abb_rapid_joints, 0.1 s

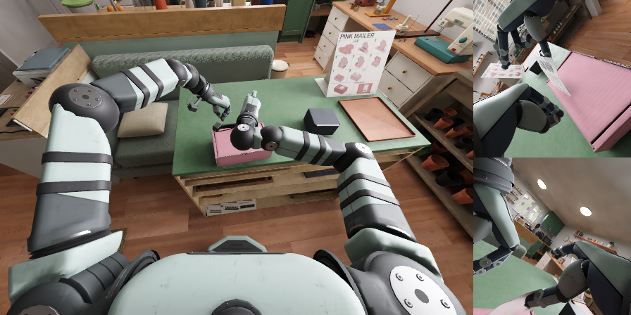R joints 75 24 101 111 10 98 -76, 588 -39 1049, 68 -2 -73, 69 -31 65, 81, tips 14 -6 103, 20 88 105, 6 90 105, -9 34 55. L joints 112 15 51 61 25 -49 -95, 605 55 987, 0 0 -100, -16 99 0, 0, tips 7 -36 102, 18 -37 104, 2 -43 106, -11 -42 102. Torso joints 722. Base. Head 0 57. Camera 125 0 1441, 54 0 -84, 0 -100 0
T_ROB_R: MoveAbsJ [74.8,23.9,101.0,111.1,10.4,98.4,-75.6], vmax, fine, tool0;
T_ROB_R: g_MoveTo 80.6;
T_ROB_R: Set_thumb [14.3,-6.5,102.9];
T_ROB_R: Set_index [19.7,87.9,104.7];
T_ROB_R: Set_middle [5.5,89.6,105.1];
T_ROB_R: Set_ring [-8.6,34.0,55.3];
T_ROB_L: MoveAbsJ [112.3,15.2,51.1,60.9,24.9,-48.6,-95.0], vmax, fine, tool0;
T_ROB_L: g_MoveTo 0.0;
T_ROB_L: Set_thumb [7.4,-36.2,102.3];
T_ROB_L: Set_index [17.7,-36.8,103.6];
T_ROB_L: Set_middle [1.6,-43.0,106.2];
T_ROB_L: Set_ring [-10.5,-41.9,102.0];
Set_torso [722.1];
Set_base [0.0,0.0,0.0];
Set_head [-0.1,57.3];

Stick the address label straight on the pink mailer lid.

T_ROB_R: Set_thumb [14.7,-6.5,102.9];
T_ROB_R: Set_index [19.8,89.5,104.7];
T_ROB_R: Set_middle [5.5,90.1,105.4];
T_ROB_R: Set_ring [-7.7,34.0,55.4];
T_ROB_L: Set_thumb [8.0,-37.0,102.2];
T_ROB_L: Set_index [18.3,-38.8,104.0];
T_ROB_L: Set_middle [2.1,-40.1,104.4];
T_ROB_L: Set_ring [-10.5,-42.4,102.1];
